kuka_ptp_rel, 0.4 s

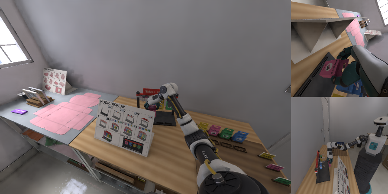R joints 33 41 95 66 -93 -55, 533 -387 186, 22 -13 -97, 48 88 -1, 51, tips 15 14 124, 24 80 126, 7 80 125, -10 43 56, -22 42 51. Torso joints 371. Base. Head -31 33. Camera 79 -52 672, 71 -43 -56, -51 -86 1

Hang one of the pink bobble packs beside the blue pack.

PTP_REL {A1 7.96, A2 -13.41, A3 -7.58, A4 -17.32, A5 0.56, A6 0.28}
GRIP(36.1)
